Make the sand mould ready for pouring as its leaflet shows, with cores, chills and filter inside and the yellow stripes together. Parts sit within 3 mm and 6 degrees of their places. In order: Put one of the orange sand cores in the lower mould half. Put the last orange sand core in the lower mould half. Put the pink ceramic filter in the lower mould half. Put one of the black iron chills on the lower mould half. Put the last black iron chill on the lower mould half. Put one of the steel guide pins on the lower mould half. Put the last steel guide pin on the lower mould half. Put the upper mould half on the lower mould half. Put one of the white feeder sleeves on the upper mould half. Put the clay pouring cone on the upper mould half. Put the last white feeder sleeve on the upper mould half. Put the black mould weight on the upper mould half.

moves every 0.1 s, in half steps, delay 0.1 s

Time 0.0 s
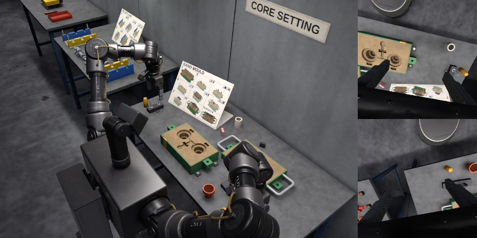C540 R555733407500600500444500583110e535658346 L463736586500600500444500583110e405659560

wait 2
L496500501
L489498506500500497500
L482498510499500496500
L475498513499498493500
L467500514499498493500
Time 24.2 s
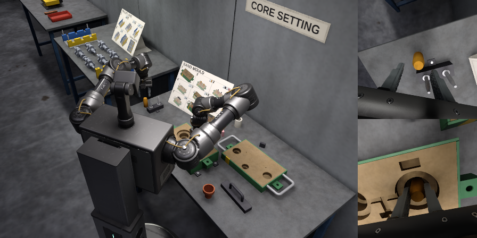C540 R521805550500600500558500418029e569702531 L436797669500600500600500509054e408713614

hold
hold
hold
hold
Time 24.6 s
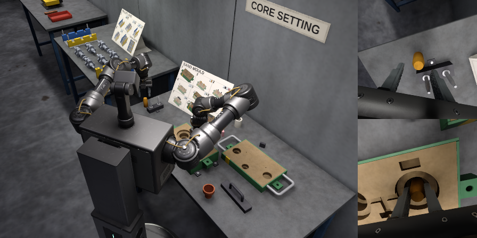C540 R521805550500600500558500418029e569702531 L436797669500600500600500509054e408714614

hold
R500498500500500500513 L504526501
L507550503
L506564501
R500494502 L503550504500500500462e510544502
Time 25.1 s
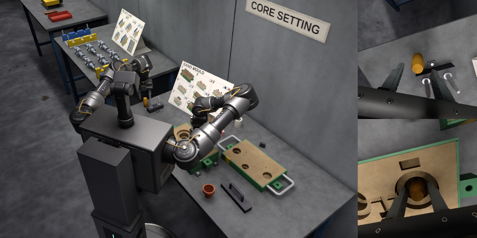C540 R521804550500600500558500418042e569702531 L437803669500600500600500509054e409717614

R498470500 L500530500e505530503
R503442504500502500500 L498512500e501514504
R522430525500512500500 Le496498503
R544440552500524500522 L498498498
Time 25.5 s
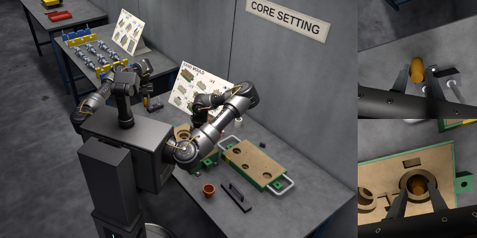C540 R522798551500600500557500418042e569698529 L437808670500600500600500509029e410723614

R566468577500530500500e512486484
R577496592500528500500e507504503 L502496502e501498504
R581514597500526500500e500518516 L502482500e498490502
R579522597500526500500e493528523 L499464494e484478502
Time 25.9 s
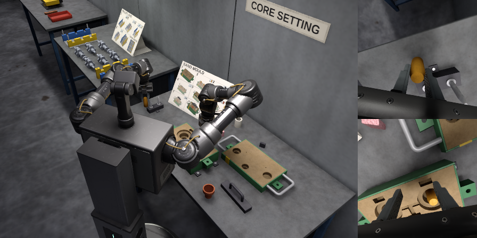C540 R534792566500600500541500409064e571694525 L437808670500600500600500509029e410722615

R579518595500526500500 L496436472
R579522593502524498500 L492426445
R577526594502526498500 L490424419
R575534592502526498500 L487432403e396428497
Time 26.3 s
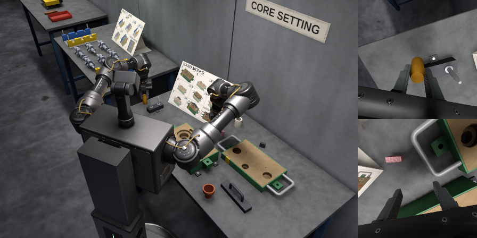C540 R549796584499600500525500403064e569699530 L437797663500600501600500509029e402713615

R559544572502524498500e472558545 L488444393e410432491
R540548549502520498500e483558533 L493450388e429434484
R519538521 L507456386498500500500e457442482
L525460385e481452485
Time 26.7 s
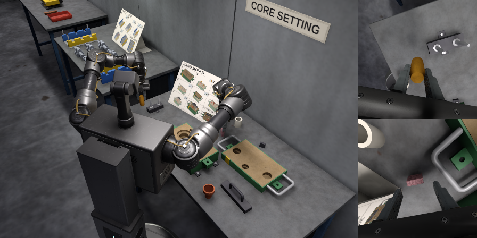C540 R559804597500600500510500401064e564709539 L435786644500600501600500509029e385701614

L546472392e515470490
L566482399e542482494
L584492410e566486492
R502502502 L593498419e585478485
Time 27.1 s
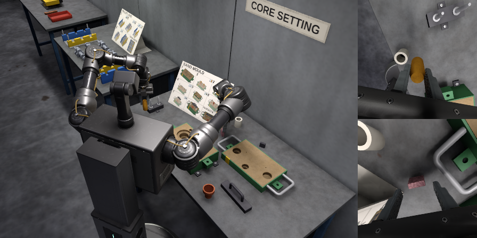C540 R559805597500600500510500401064e563711540 L444781624500600501600500509029e385694612

L598500423e592478480
L598498423e594484478
L594500423e592496478
L594500423e593500474
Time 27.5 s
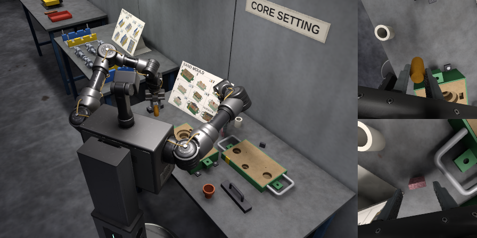C540 R560805597500600500510500401064e563711540 L462781609500600500600500509029e402690609

L596500425
L596500425
L598500425
L594504425
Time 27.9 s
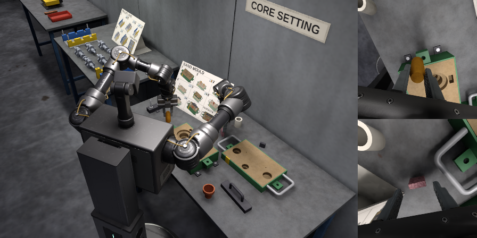C540 R560805597500600500510500401064e563711540 L481781595500600500600500509029e421691603

L588518428
L581538433
L563564450e570544467
L542578469
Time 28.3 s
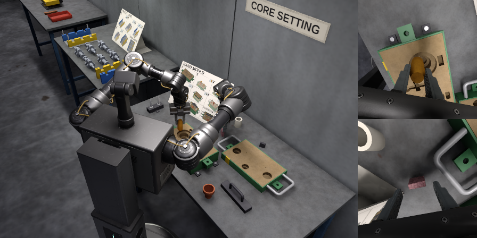C540 R560805597500600500510500401064e563711540 L497786582500600500600500509029e438695594

L520572487
L506552497e511546506
L498526500
hold
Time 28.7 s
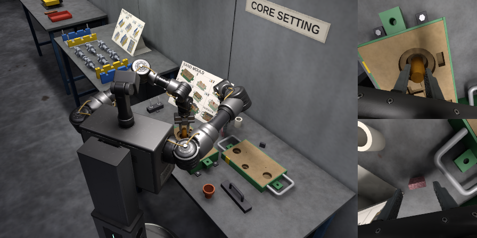C540 R560805597500600500510500401064e563711540 L501798579500600500600500509029e446704592

hold
hold
hold
L500502500
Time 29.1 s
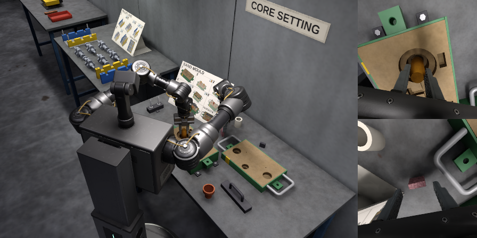C540 R560805597500600500510500401064e563711540 L501799579500600500600500509029e446705592

L500504500
L500508500
L500510500
L500514500
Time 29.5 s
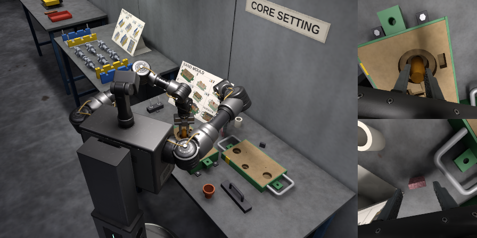C540 R560805597500600500510500401064e563711540 L501800579500600500600500509029e446706592

L500514500
L500512500
L500512500
L500512500
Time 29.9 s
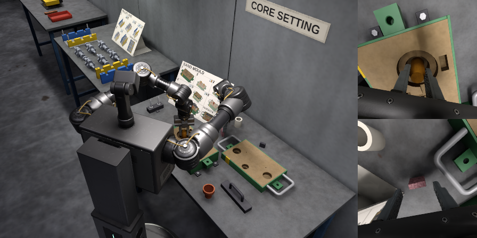C540 R560805597500600500510500401064e563711540 L501802579500600500600500509029e446708593

L500512500
L500512500
L498510498
L498506498
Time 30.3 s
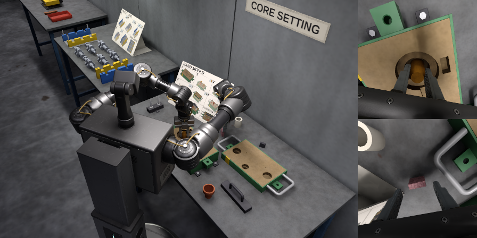C540 R560805597500600500510500401064e563711540 L501805579500600500600500509029e447710593

hold
hold
R498522498 L500500500500500500513
R500542498500498502500
R500552498
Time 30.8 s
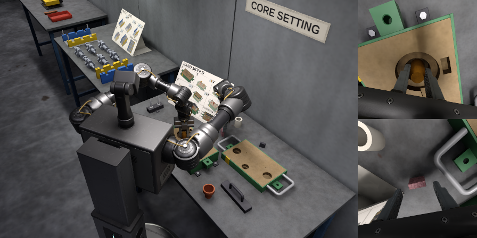C540 R560806597500600500510500401064e563712540 L501805579500600500600500509029e447710593

R502540500500498500462 L498496500
R498524502 L498472500
L494444503498498500500
L478426517492488499500
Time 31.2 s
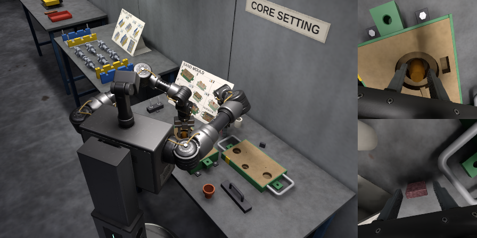C540 R560814597500600500511500401057e563717541 L501803579500600500600500509042e447709593

L459424537486476498500
L436444560481468497500
R498496502 L423466576479466495500
R498480502500498500500 L416482584481468495500e382502564
